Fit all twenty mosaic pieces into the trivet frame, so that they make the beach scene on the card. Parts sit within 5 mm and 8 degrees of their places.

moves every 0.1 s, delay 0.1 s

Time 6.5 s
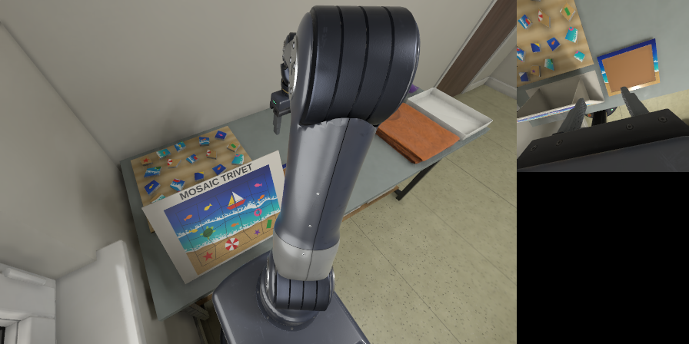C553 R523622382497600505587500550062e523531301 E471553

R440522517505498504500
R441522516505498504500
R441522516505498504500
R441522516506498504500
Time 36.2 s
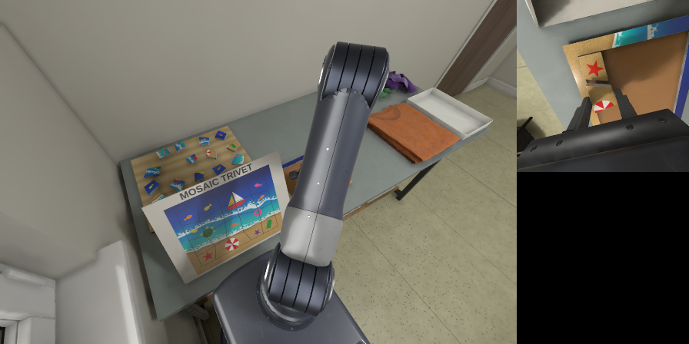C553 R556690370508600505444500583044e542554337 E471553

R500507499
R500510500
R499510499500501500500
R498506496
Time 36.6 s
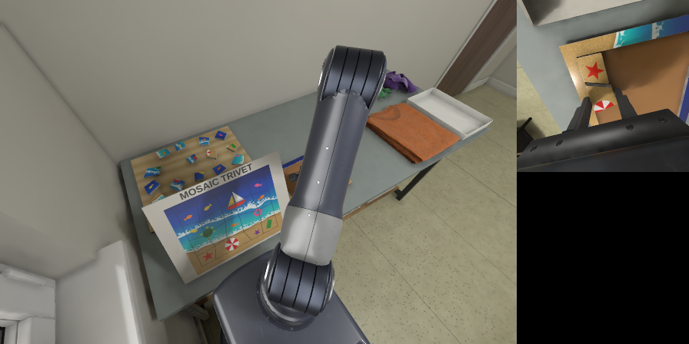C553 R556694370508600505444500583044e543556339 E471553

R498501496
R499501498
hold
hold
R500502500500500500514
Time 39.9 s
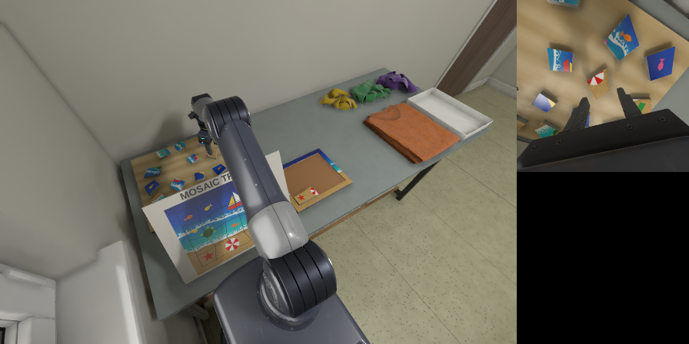C553 R454688422501600500532500595053e486592354 E471553

hold
R500499500
hold
hold
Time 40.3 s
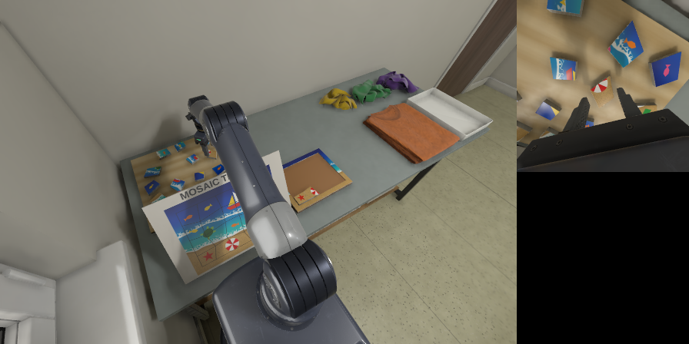C553 R451690423500600499533501594053e484594355 E471553

hold
hold
R502499499
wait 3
R501505499
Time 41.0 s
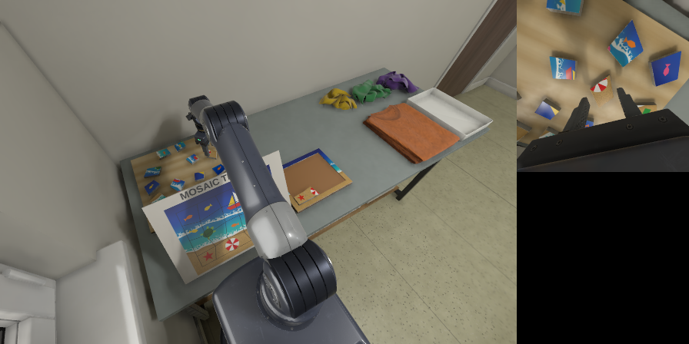C553 R452690422500600499533501594053e485594355 E471553

R501512499
R501514499
R501511499
R501507499
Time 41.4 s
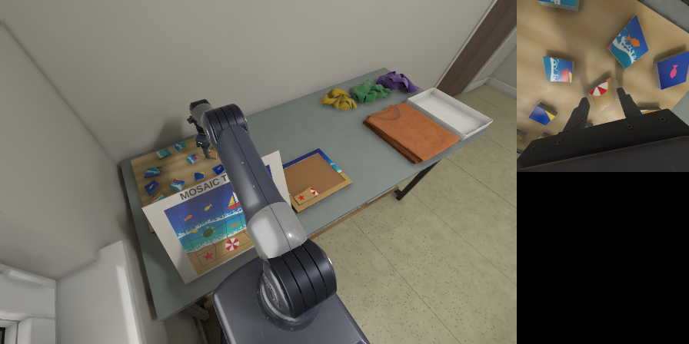C553 R452694422500600499533501594053e484597355 E471553

hold
hold
R501499499500500500484
hold
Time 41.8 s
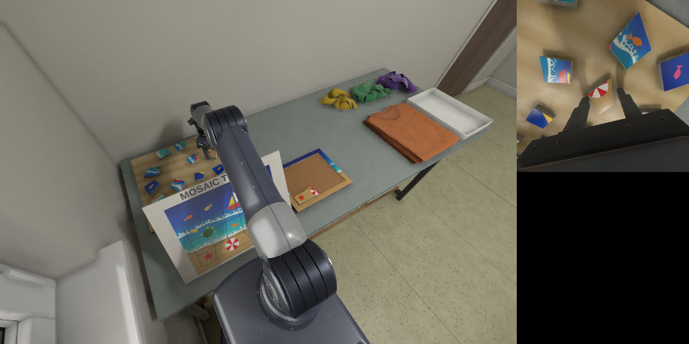C553 R452696422500600499533501594053e484598355 E471553

hold
hold
R501498500
R500491500500500500494
R500485499
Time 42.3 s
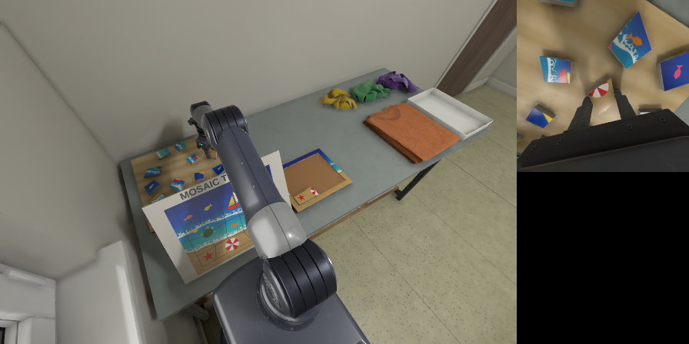C553 R452696422500600499533501594042e484598355 E471553

R501489499
R501495499
hold
hold
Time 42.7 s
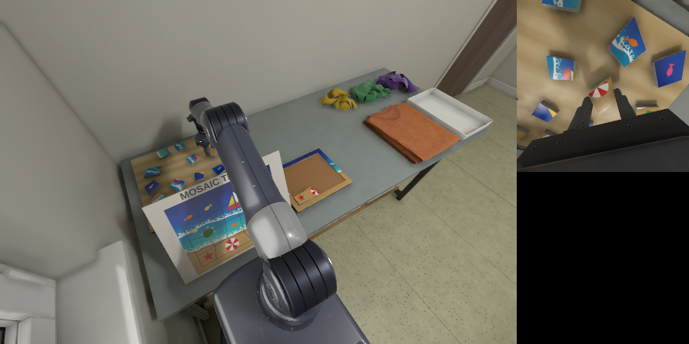C553 R452692422500600499533501594042e484595355 E471553

R504495499501499500500
R510491498501498500500
R524491495500496500500
R540494492499493500500
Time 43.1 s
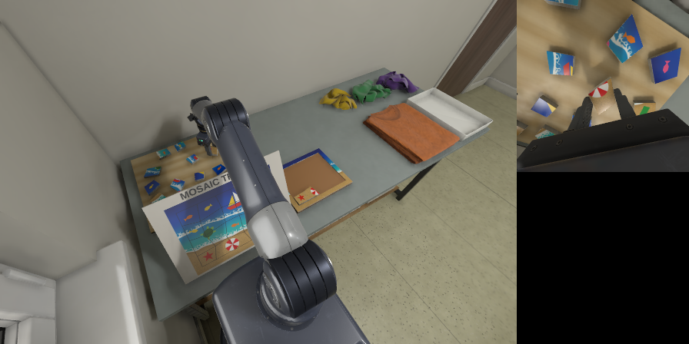C553 R454690422500600500532500595042e486592354 E471553

R554494491500491500500
R563494490500490500500
R566495488500489500500
R567496488500488499500
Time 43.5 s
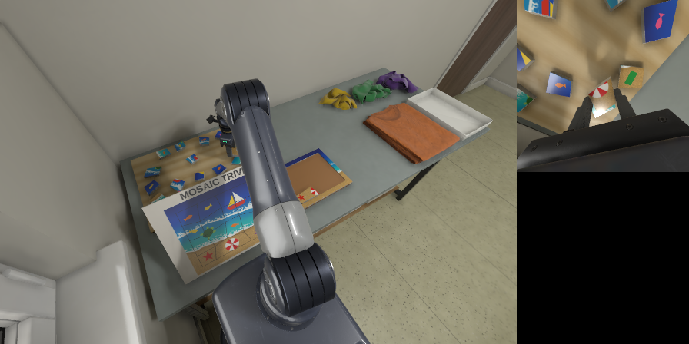C553 R479688418500600500517500598042e497579354 E471553

R569497487500488499500
R569497486500488500500
R567498483500488500500
R567498480500488499500
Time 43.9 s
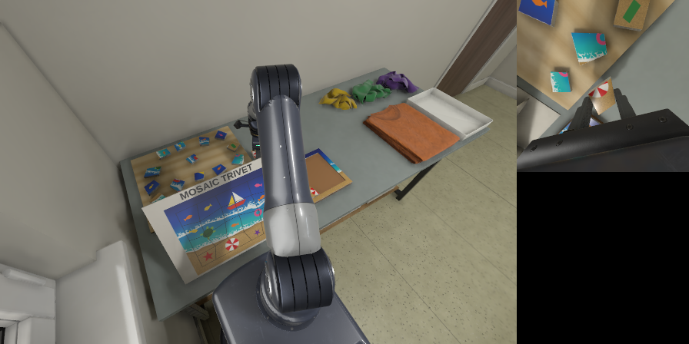C553 R505687412500600500501500600042e513570352 E471553

R565499477499489499500
R563499474499489499500
R560499470500488499500
R560500464500488499500
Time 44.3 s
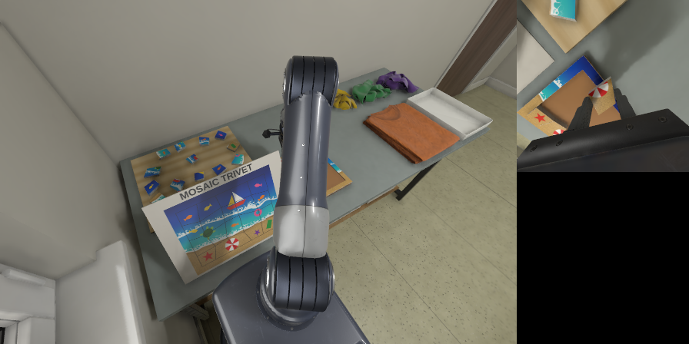C553 R536687401500600499481501598042e529564348 E471553

R556501460500488500500
R552502457500489500500
R543502460500490499500
R532503465500492499500
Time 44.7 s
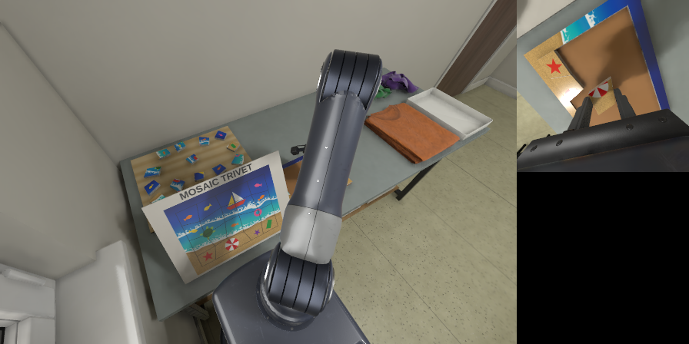C553 R560688384500600500465500594042e543559341 E471553

R519506477499495499500
R509507488499497500500
R503505496500499500500
hold
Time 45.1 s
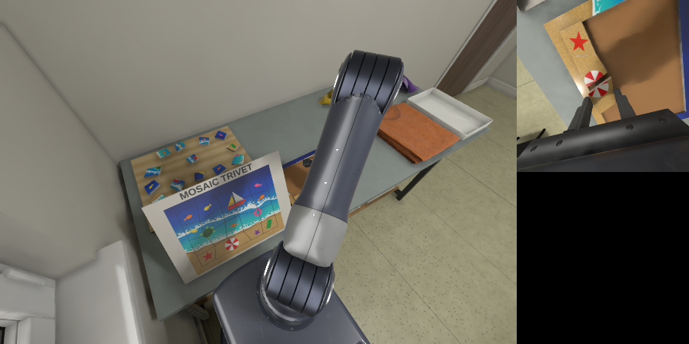C553 R567690376500600499458501591042e550558338 E471553

hold
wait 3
R498500499
hold
hold
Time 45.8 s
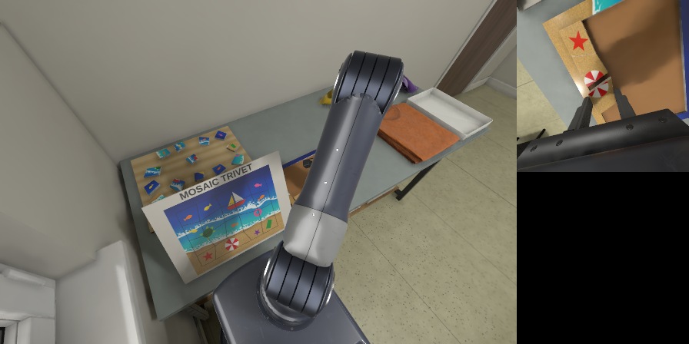C553 R567690376500600500459500591042e550558338 E471553

R500499500
hold
R500500500
R500502499
R500505499
R500509499
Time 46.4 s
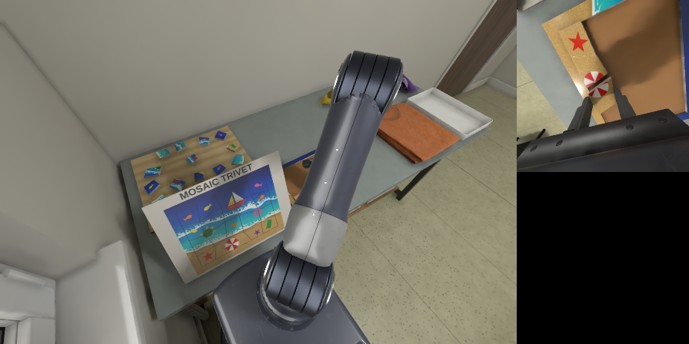C553 R567691376500600500459500591042e550558339 E471553

R499510499
R499507498
R499503497
R500501497
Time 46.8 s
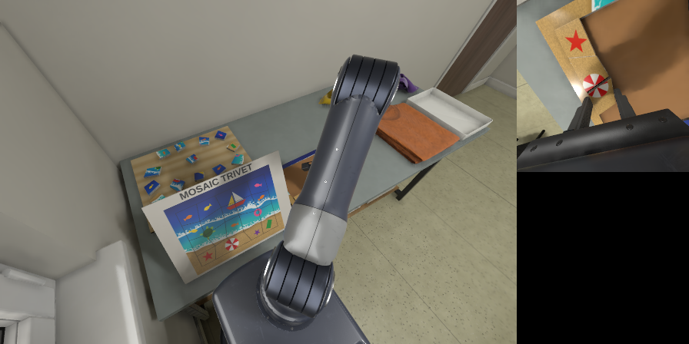C553 R566695375500600500459500591042e551561340 E471553

R500501499
R500501500
hold
hold
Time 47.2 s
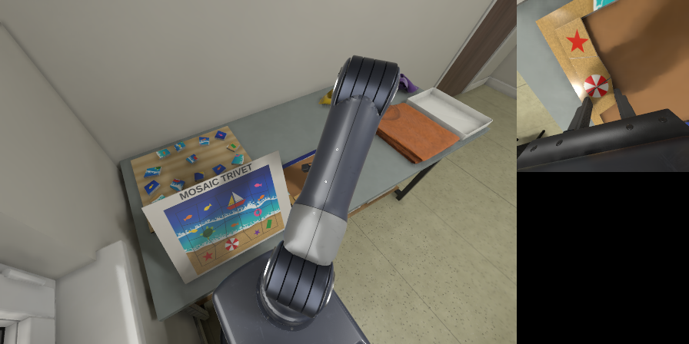C553 R566695375500600500459500591042e551561341 E471553

R499500499500500500515
R499500499500500500504
hold
hold
R500495500
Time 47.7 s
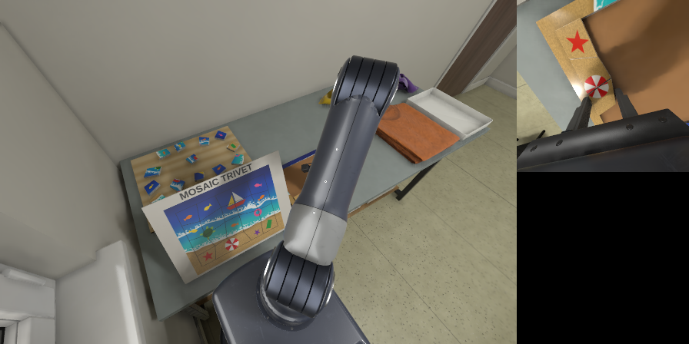C553 R566696374500600499459501591046e551561341 E471553

R500488500
R499485501500501500515
R496488503500502500500
R489492511500506500500
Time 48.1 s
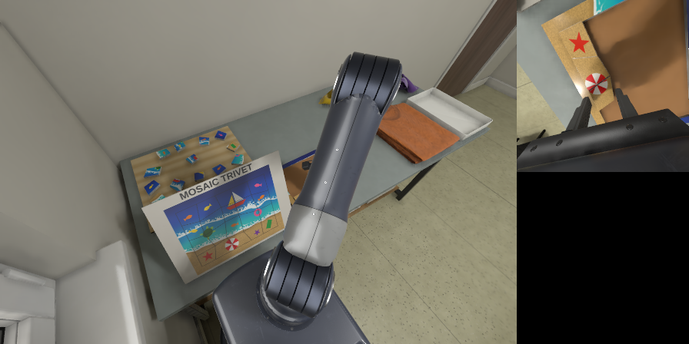C553 R566692375500600500459500591046e550559339 E471553

R479494521500513500500
R467496531500519500500
R457496538500524500500
R450496541500527500500
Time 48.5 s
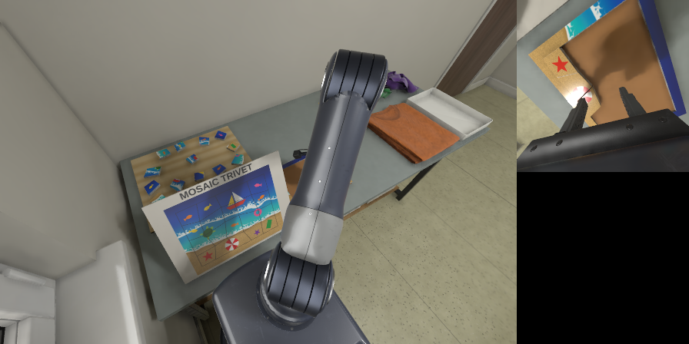C553 R559689382500600500472501596061e543559342 E471553

R445496540501529500500
R442497535501529501500
R441497530500528501500
R440498524500528501500
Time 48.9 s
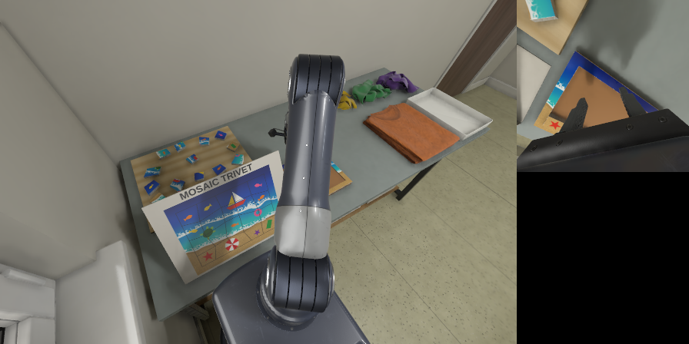C553 R534687401501600499519500598061e529564348 E471553

R436498518501529501500
R435498511501528500500
R433498505500528500500
R435498497500528501500
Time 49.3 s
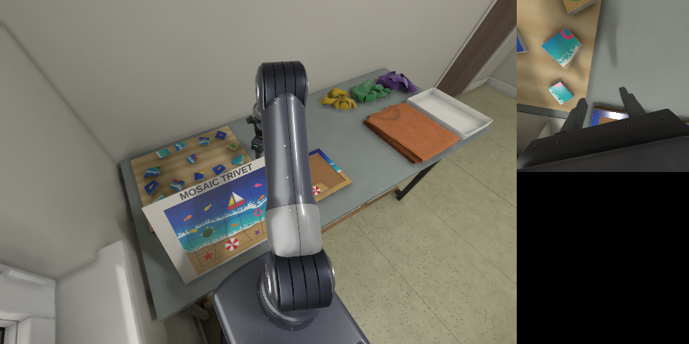C553 R506687410501600499558500581061e513568351 E471553

R434498490501529501500
R436499484501529501500
R438499479500528501500
R439499474500528501500
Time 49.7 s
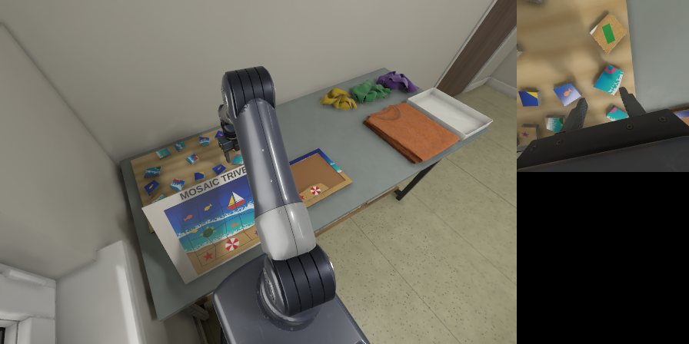C553 R477686407501600500587500549061e497570348 E471553

R439499470500529501500
R442499467500529501500
R443500464500529501500
R444501462500528501500
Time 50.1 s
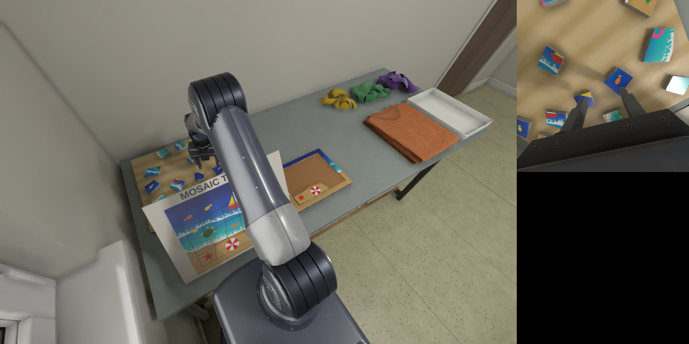C553 R451686394500600500600500509061e483570342 E471553

R446501461500528501500
R447501459500529501500
R449501460500528501500
R453502462499526501500
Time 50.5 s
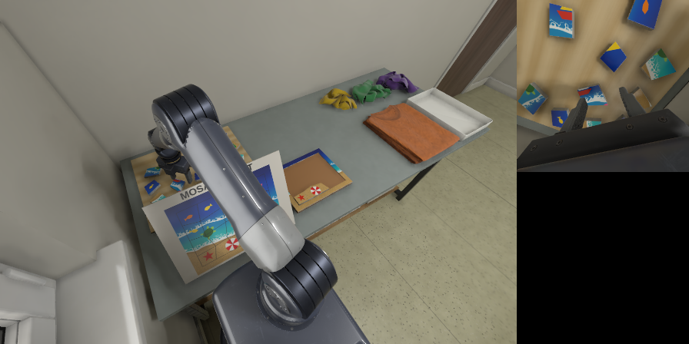C553 R429687380500600500596500471061e469571332 E471553

R460503466499523501500
R473503477500516501500
R485505486500509500500
R495505494
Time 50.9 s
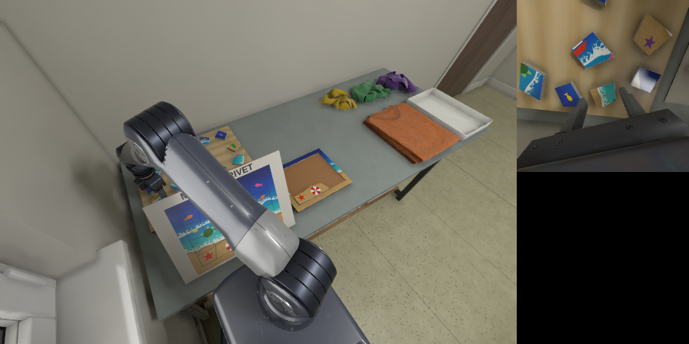C553 R409688364500600500578500437061e460575325 E471553

R499502498500501501500
hold
hold
hold
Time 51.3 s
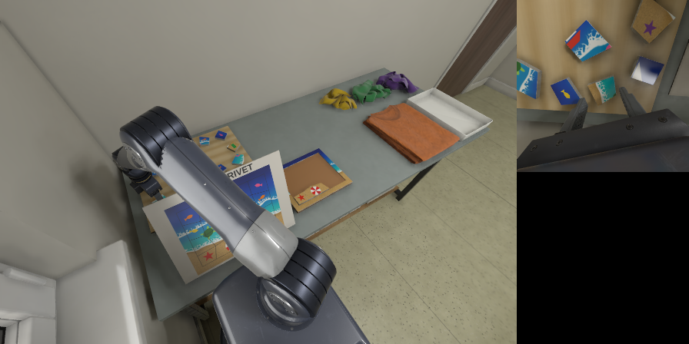C553 R407690362500600500576500435061e458576324 E471553

hold
hold
R503498500
hold
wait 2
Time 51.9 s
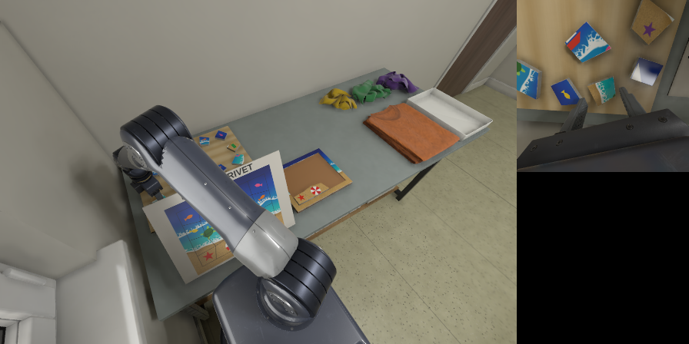C553 R408690362499600500576500435061e459576324 E471553

R502506500
R504512500500501500500
R503513500
R502510500
hold
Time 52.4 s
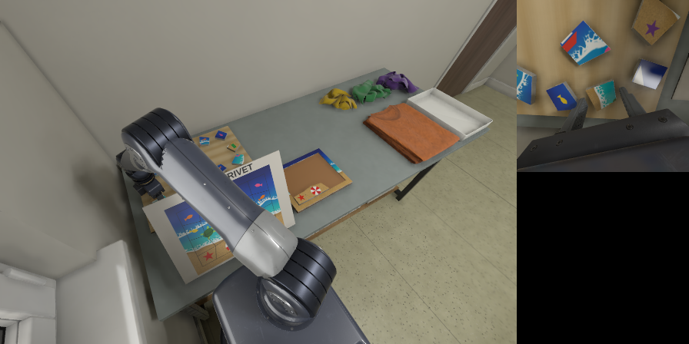C553 R408694363500600500575500434061e458578325 E471553

R501501500
R501499500500500500484
hold
hold
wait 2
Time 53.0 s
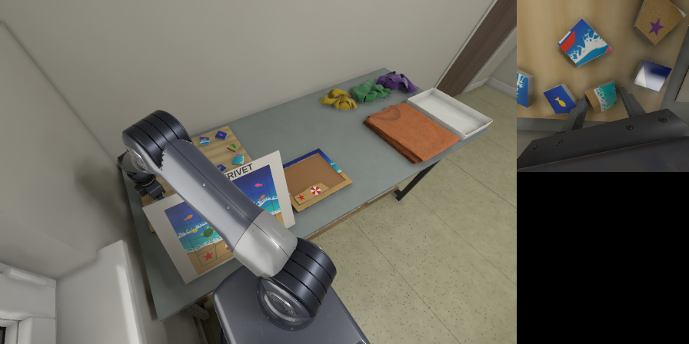C553 R408696363500600500575500434061e458579325 E471553

hold
hold
hold
R501498499
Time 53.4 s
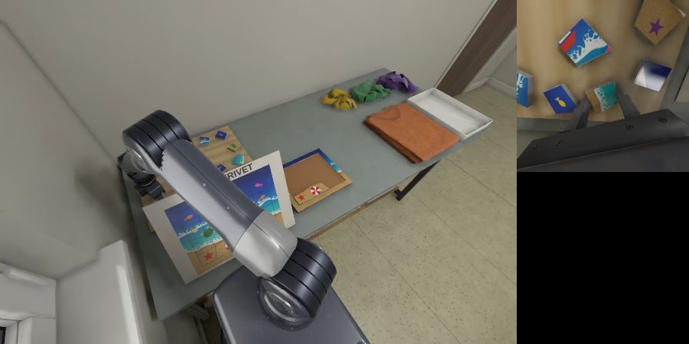C553 R408695363500600500575500434050e458579325 E471553

R501491499500500500494
R501485500
R502488500
hold
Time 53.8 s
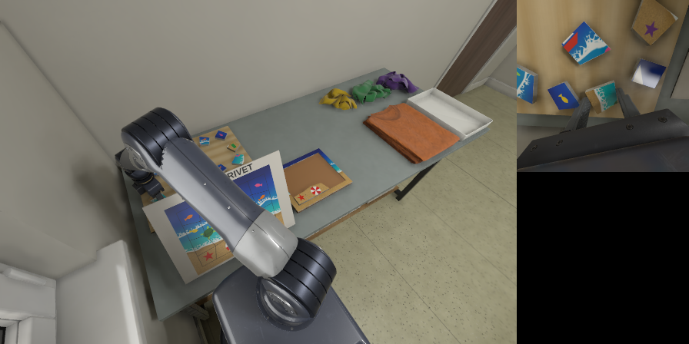C553 R408692363500600500575500434050e458577325 E471553

hold
hold
R503478500500498501500
R507456502500494501500
R518444506500487500500
